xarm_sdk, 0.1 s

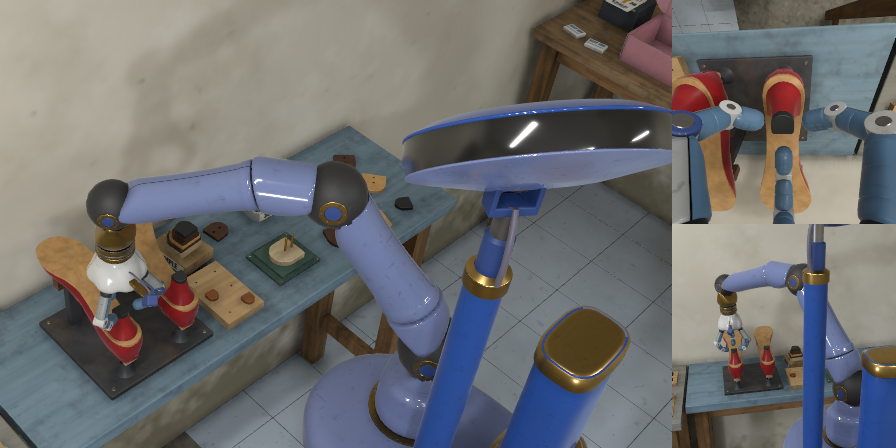R 477 302 181, 6 -5 -100, 56 83 -1, 39, tips 0 -29 132, 23 13 132, -23 13 132. Base. Camera -392 917 1373, 44 -59 -68, -73 -67 12
arm.set_servo_cartesian([476.7, 302.0, 181.0, -179.4, 4.4, 145.9])
arm.set_gripper_position(233)
arm.move_thumb(0.0, -28.6, 132.0)
arm.move_index(23.3, 13.4, 132.3)
arm.move_middle(-23.5, 13.2, 131.9)
base.move(0.0, 0.0, 0.0)

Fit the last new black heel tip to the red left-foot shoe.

arm.set_servo_cartesian([471.4, 302.3, 209.8, -179.4, 4.4, 145.9])
arm.set_gripper_position(257)
arm.move_thumb(0.0, -30.0, 132.0)
arm.move_index(25.6, 14.7, 132.9)
arm.move_middle(-25.5, 14.5, 132.9)
base.move(0.0, 0.1, 0.0)
